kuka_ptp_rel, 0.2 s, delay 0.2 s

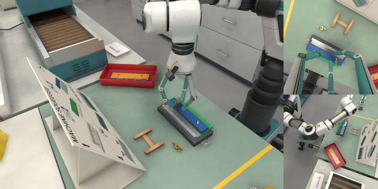R joints 106 26 -88 75 -84 98 -33, 624 -60 941, -1 0 -100, -15 -99 0, 32, tips 0 -23 200, 20 11 200, -19 11 200. Torso joints 247. Camera 1009 277 1427, -43 -62 -66, -78 62 -7

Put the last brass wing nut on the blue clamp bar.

PTP_REL {A1 -0.34, A2 -4.48, A3 0.32, A4 -7.31, A5 -0.81, A6 0.21, A7 -27.45}
GRIP(31.9)
